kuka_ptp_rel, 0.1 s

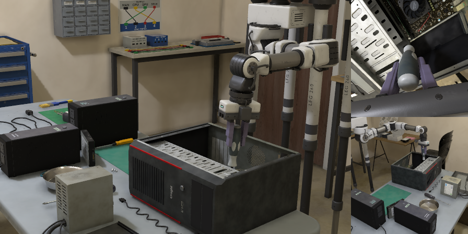R joints -75 98 92 84 81 84 103, 744 308 239, 7 -2 -100, -93 37 -8, 31. Torso joints 676. Base. Camera 1837 1256 731, -64 -71 -28, -75 67 1

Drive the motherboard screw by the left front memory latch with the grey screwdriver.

PTP_REL {A1 -0.19, A2 0.44, A3 0.42, A4 0.27, A5 -0.48, A6 -0.72, A7 -12.27}
GRIP(21.6)
